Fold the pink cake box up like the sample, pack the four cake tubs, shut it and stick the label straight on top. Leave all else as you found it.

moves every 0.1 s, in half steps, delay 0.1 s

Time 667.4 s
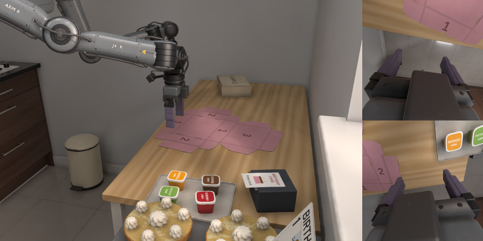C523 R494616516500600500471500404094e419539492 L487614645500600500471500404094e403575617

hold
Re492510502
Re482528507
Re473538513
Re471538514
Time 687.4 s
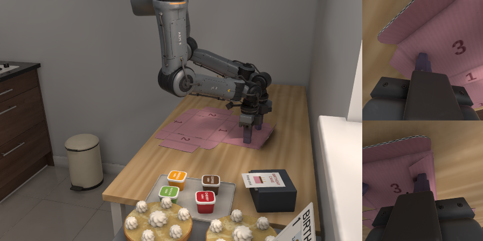C523 R566661560500600500454500411000e497577509 L584662595500600500405500470000e504577626

R486450474
R481446459
R476458453
R477462458
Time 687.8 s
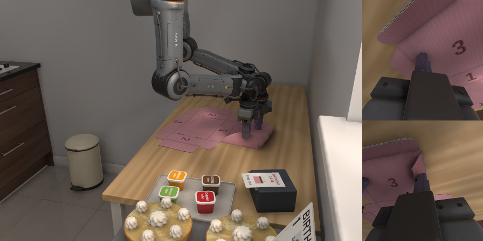C523 R563652554500600500454500411000e492578503 L584662595500600500405500470000e504577626

R486464474497500501500
R510478519
R530494558501500498500 L498510499499498502500
R527498550 L502484507499490502500
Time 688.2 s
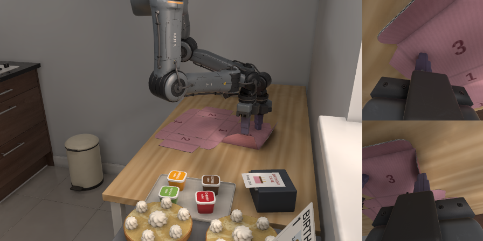C523 R562646554500600499454499411000e490578499 L584662595500600500405500470000e504577626

R510500519 L507460515500482500500
L515464524501474498500
L518488534501466498500
L518500538501462498500
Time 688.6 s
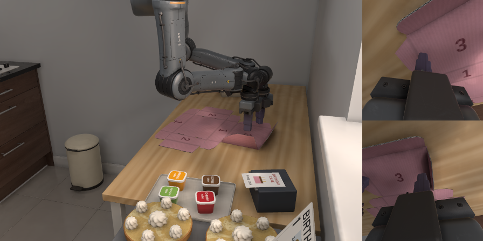C523 R565646558500600500454500411000e495578503 L586656599500600500411501455000e503578625

L520500539501462498500
L523500538503464499500
R501500503 L521500537503464499500
R501502503 L520500539501462498500
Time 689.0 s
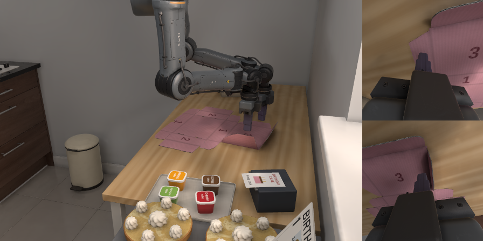C523 R565646558500600500454500411000e495578503 L590656608501600502427502432000e504577625

R501508503 L521502537501464498500
R502532501 L520506535501466498500
R503558503 L517510529503470499500
R501566504 L510524520502482501500
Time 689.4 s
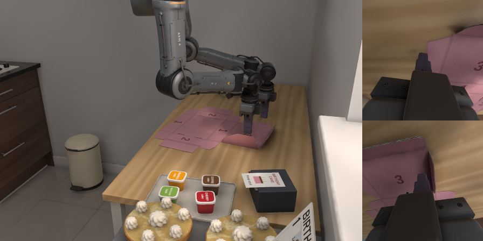C523 R565651559500600500454500411000e495578504 L595657616502600502448503414000e507577624

R501558503 L505532510500492500500e514498490
R501538498 L501528503500496500500
R499520497 L500516500
L500506500
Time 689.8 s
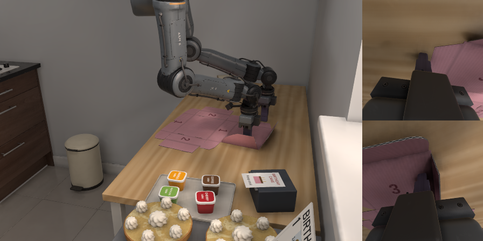C523 R565662559500600500454500411000e496577509 L596662618501600503454503411000e510576623

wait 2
R500502500
hold
R500508500 L498504495
R500514500 L494502487500502500500
L492502482
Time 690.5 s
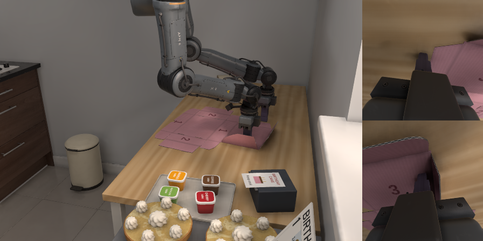C523 R565662559500600500454500411000e496577509 L596662618501600503454503411000e510576623

L491502484
L491502488
L491504488
L493504489
